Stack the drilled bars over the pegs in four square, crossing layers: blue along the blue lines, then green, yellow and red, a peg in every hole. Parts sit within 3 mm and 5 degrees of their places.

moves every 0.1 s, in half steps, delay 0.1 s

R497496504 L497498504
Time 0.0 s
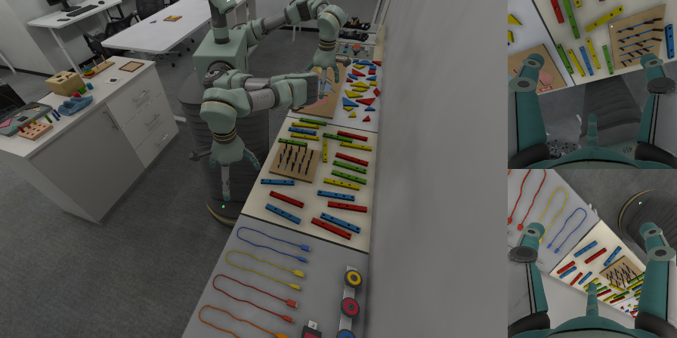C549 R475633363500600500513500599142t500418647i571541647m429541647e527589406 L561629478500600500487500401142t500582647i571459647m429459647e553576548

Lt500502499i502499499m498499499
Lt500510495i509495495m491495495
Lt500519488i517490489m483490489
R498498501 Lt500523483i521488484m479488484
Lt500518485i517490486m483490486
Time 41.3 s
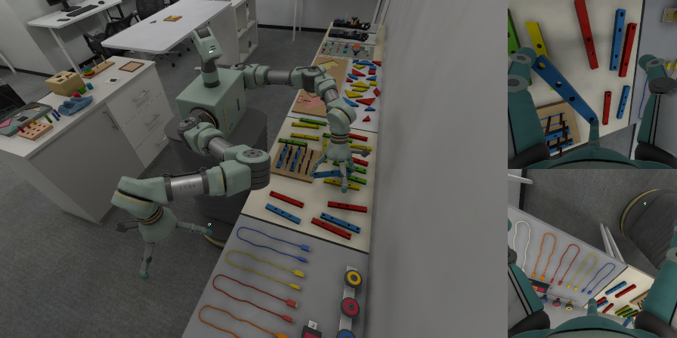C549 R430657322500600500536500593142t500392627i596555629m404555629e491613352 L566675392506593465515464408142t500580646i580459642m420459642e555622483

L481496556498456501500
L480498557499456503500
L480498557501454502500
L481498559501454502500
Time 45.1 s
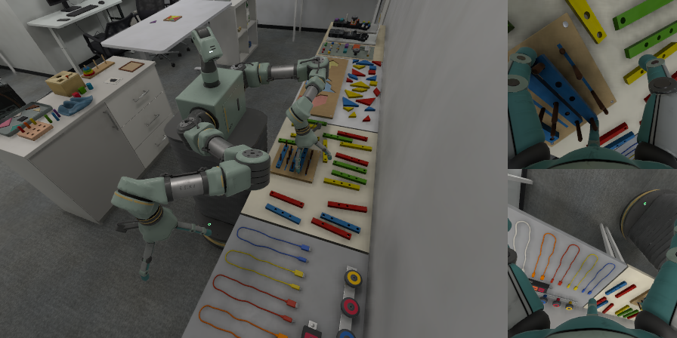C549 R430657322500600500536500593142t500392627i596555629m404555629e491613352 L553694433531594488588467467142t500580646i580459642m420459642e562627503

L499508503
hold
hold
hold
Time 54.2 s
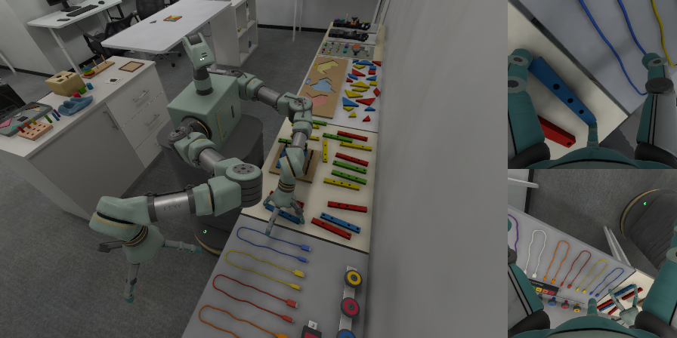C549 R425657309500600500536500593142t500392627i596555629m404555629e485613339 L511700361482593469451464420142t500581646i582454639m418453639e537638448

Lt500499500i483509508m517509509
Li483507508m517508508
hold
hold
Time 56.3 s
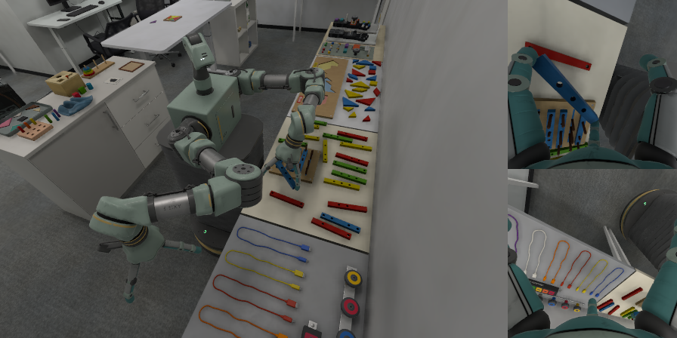C549 R425657309500600500536500593142t500392627i596555629m404555629e485613339 L513675400467594487412465467142t500580646i580460642m419459641e552621477

L511498593501542502500
L514500593503544501500
L513500592502544499500
L514502591502544499500
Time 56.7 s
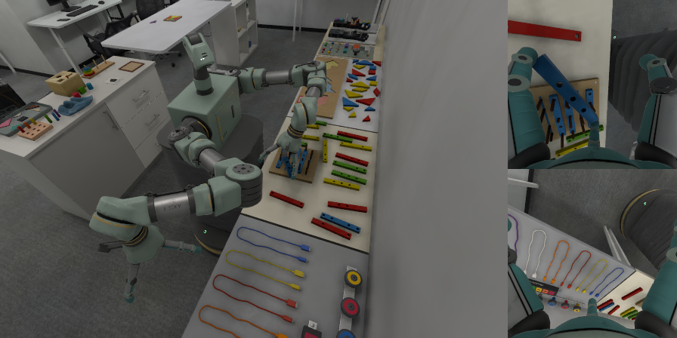C549 R425657309500600500536500593142t500392627i596555629m404555629e485613339 L516675417465594497407465492142t500580646i580460642m419459641e555619488

L515502592500542500500
L517504591500542500500
L516506585500538500500
L513506575502534499500
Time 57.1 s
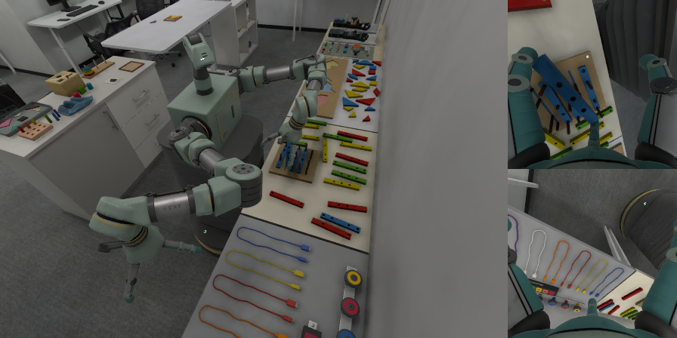C549 R425657309500600500536500593142t500392627i596555629m404555629e485613339 L519676434466594506408465518142t500580646i580460642m419459641e557618500

L510508559502526499500
L506506540502520499500
L505504520
L500500509
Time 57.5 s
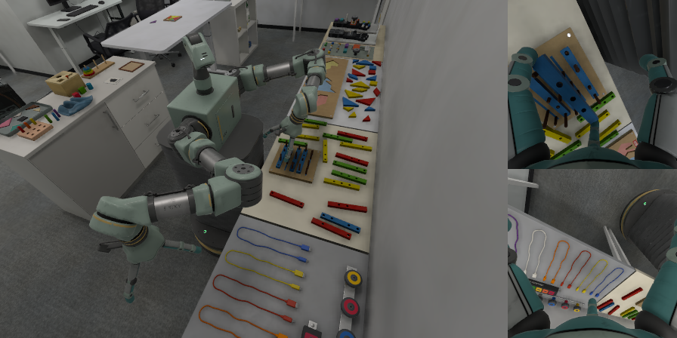C549 R425657309500600500536500593142t500392627i596555629m404555629e485613339 L521678444467594512412465532142t500580646i580460642m419459641e557617505

hold
hold
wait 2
L499508503499500498500
L500520504496500497500
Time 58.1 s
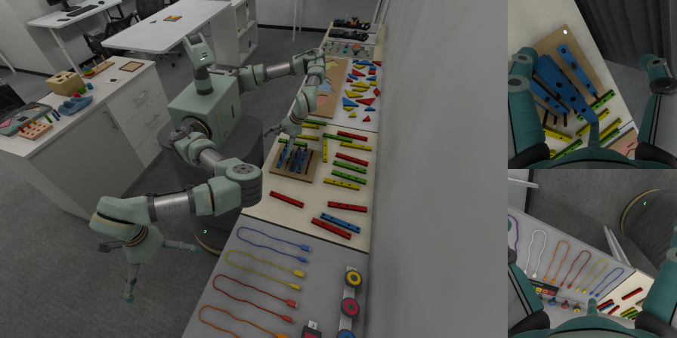C549 R425657309500600500536500593142t500392627i596555629m404555629e485613339 L521679444468594513412465533142t500580646i580460642m419459641e557617505

L500526504
L500524504
L499528503
L499538503
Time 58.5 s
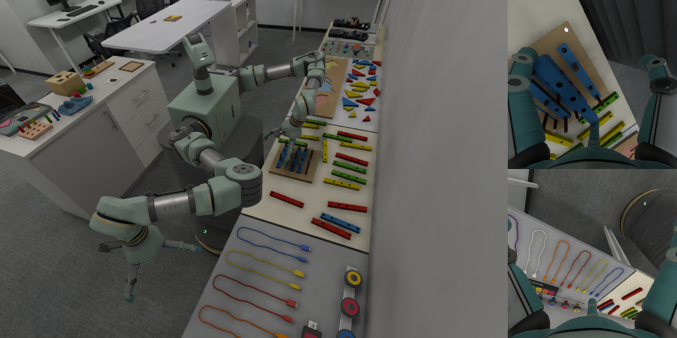C549 R425657309500600500536500593142t500392627i596555629m404555629e485613339 L521684445469594511412466533142t500580646i580460642m419459641e558620506

L499548503
L499554503
L498550501
L498540501
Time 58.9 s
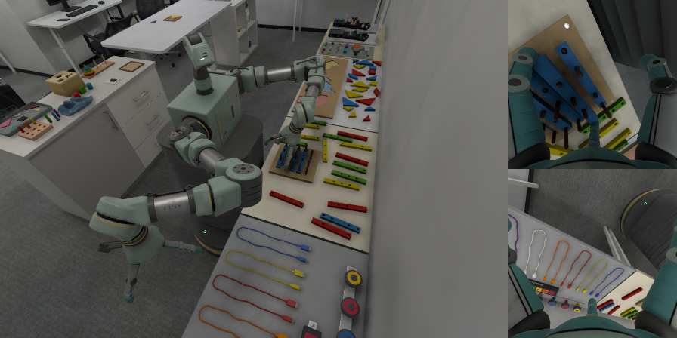C549 R425657309500600500536500593142t500392627i596555629m404555629e485613339 L521693445468594512412466533142t500580646i580460642m419459641e559626505

L498522501499500498500
hold
L497500504
hold
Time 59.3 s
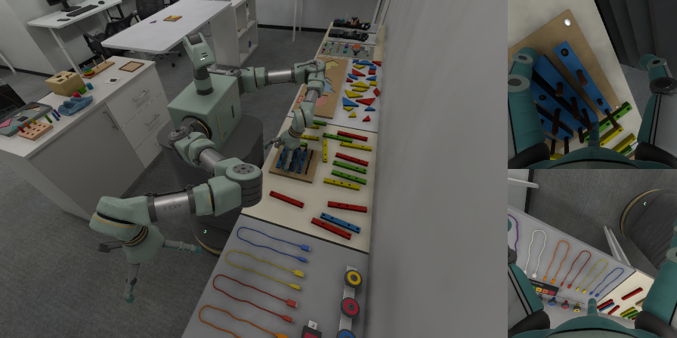C549 R425657309500600500536500593142t500392627i596555629m404555629e485613339 L521696445469594511412467533142t500580646i580460642m419459641e559628504

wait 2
Li486505505m515505506
L497498504t500506498i492501503m509502504
Lt500515493i503495497m499496498
L495498503t500519489i507489493m493492493
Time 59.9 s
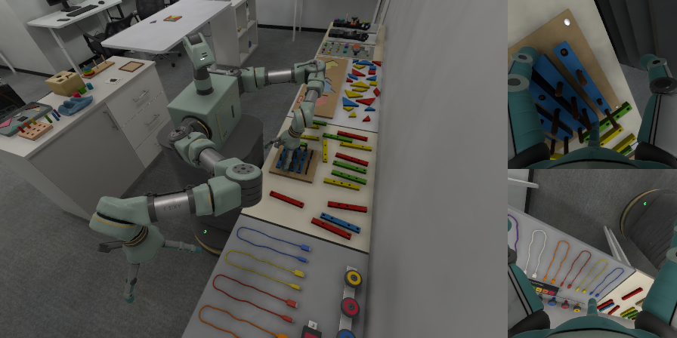C549 R425657309500600500536500593142t500392627i596555629m404555629e485613339 L521696445469594511412467533142t500584645i581461642m419460641e559628505

L495498503i507489492m492491492
L495496503i506492493m494491493
L497486502i502497497m498496497
L499470503t500501499
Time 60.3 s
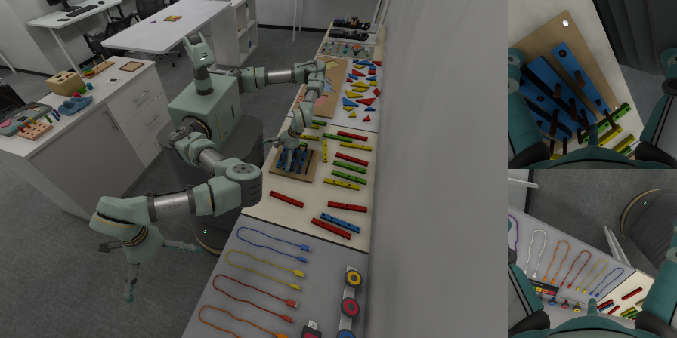C549 R425657309500600500536500593142t500392627i596555629m404555629e485613339 L520696445469594511412467533142t500601634i587449634m412450634e559628505

L499444503
L499424503m500499500
L500416500
L501420502
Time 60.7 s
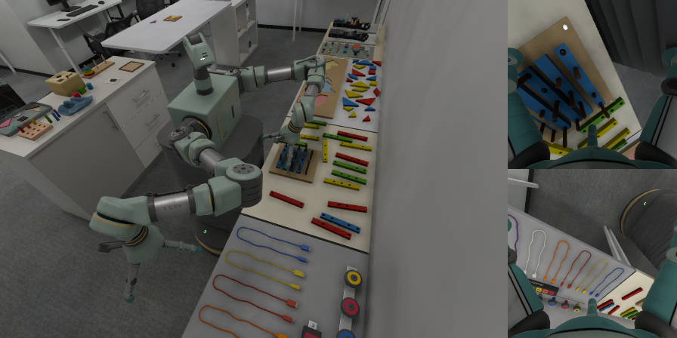C549 R425657309500600500536500593142t500392627i596555629m404555629e485613339 L520686445469594511412467533142t500601634i587449634m413449634e558620506

L503436501
L503454501m500501500
L501476502
hold
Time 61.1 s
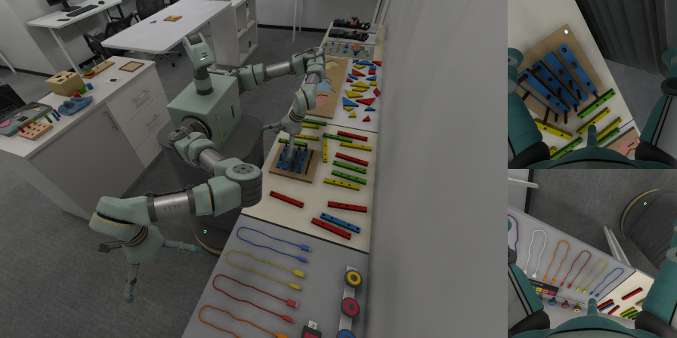C549 R425657309500600500536500593142t500392627i596555629m404555629e485613339 L521675445469594511412467533142t500601634i587449634m413450634e556615506

hold
hold
B500504501
B500516502
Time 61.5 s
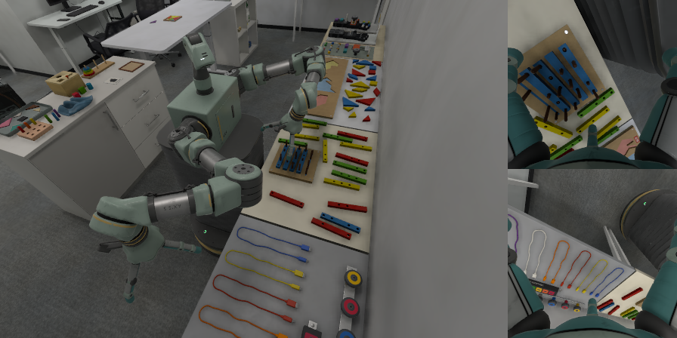C549 R425658309500600501536499593142t500392627i596555629m404555629e485613339 L521675445469594512411467533142t500601634i587449634m413450634e556615507

B501529503
B501534503
B501528503
R498498501
